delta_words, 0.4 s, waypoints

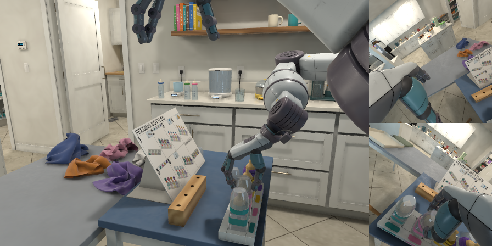R 176 411 815, 0 100 0, -94 0 34, 43, tips 21 24 153, 30 87 154, 6 88 154. L -12 -32 601, 0 100 0, 96 0 -29, 119, tips 22 14 152, 30 -130 154, 6 -130 154. Base. Camera 535, 0 25 97, 100 2 0

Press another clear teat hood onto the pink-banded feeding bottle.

R right 1 down 1 away 1 tipaway 0 open 4t500498500i500502500m500502500 L left 1 B500500500
